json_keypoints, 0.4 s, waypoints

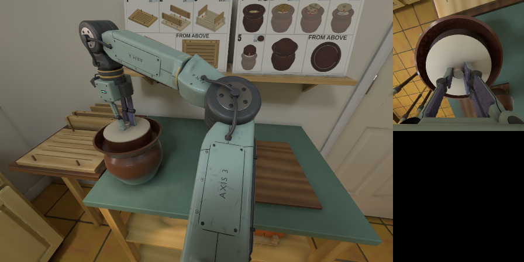R 746 96 230, 0 0 -100, 81 -59 0, 23. Base. Camera 242 -21 516, 80 -19 -57, -24 -97 0
{"arm": {"points": [745.7, 95.9, 350.2, 728.6, 108.8, 230.2, 763.3, 83.2, 230.2]}, "base": [0.0, 0.0, 0.000]}

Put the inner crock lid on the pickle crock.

{"arm": {"points": [745.8, 95.7, 361.4, 722.0, 113.5, 241.4, 770.1, 78.0, 241.5]}, "base": [-0.4, 0.4, 0.000]}
